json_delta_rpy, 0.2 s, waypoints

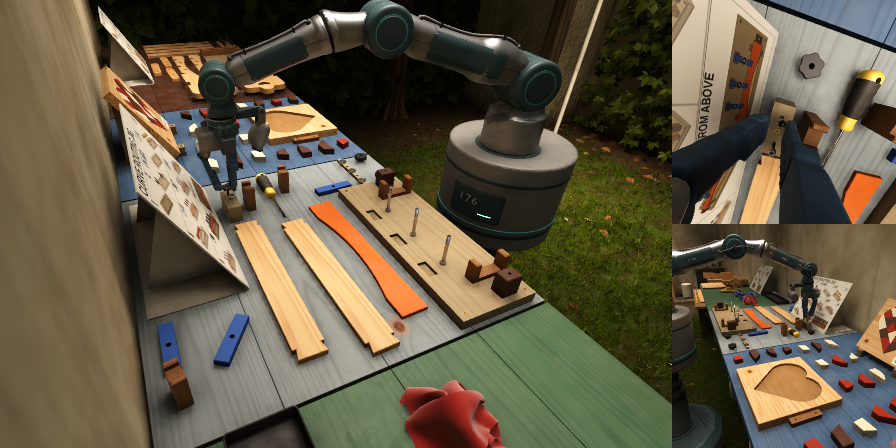R 648 -436 78, 0 -1 -100, -93 37 0, 20. Base. Camera 1156 344 597, -62 -53 -58, -66 75 3

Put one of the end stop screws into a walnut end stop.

{"arm": {"position": {"x": -0.2, "y": 0.0, "z": -5.7}}, "base": {"forward": 0.1, "left": 0.0, "turn_left": 0.0}}
